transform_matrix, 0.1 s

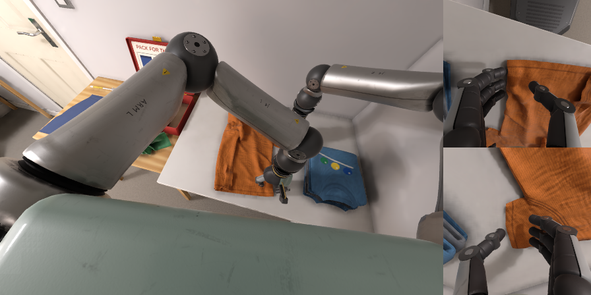R 575 -243 41, -1 0 -100, 58 81 -1, 41, tips 0 -30 145, 23 29 147, 0 28 147, -23 28 147. L 327 -160 47, -1 -2 -100, -4 100 -2, 40, tips 0 30 145, 23 -28 147, 0 -28 147, -23 -28 147. Base. Camera 123 6 649, 50 6 -86, 12 -99 0
right matrix: -0.811 0.585 -0.009 0.575 0.585 0.811 -0.004 -0.243 0.005 -0.008 -1.000 0.041; gripper: 0.041; thumb: 0.000 -0.030 0.145; index: 0.023 0.029 0.147; middle: 0.000 0.028 0.147; ring: -0.023 0.028 0.147
left matrix: -0.999 -0.043 -0.011 0.327 -0.043 0.999 -0.023 -0.160 0.012 -0.023 -1.000 0.047; gripper: 0.040; thumb: 0.000 0.030 0.145; index: 0.023 -0.028 0.147; middle: 0.000 -0.028 0.147; ring: -0.023 -0.028 0.147
base: 0.000 0.000 0.000

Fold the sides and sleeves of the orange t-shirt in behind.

right matrix: -0.806 0.592 -0.001 0.573 0.592 0.806 -0.002 -0.245 0.000 -0.002 -1.000 0.031; gripper: 0.040; middle: 0.000 0.029 0.147
left matrix: -0.999 -0.043 -0.011 0.327 -0.043 0.999 -0.031 -0.163 0.012 -0.030 -0.999 0.037; index: 0.023 -0.027 0.147; middle: 0.000 -0.027 0.147
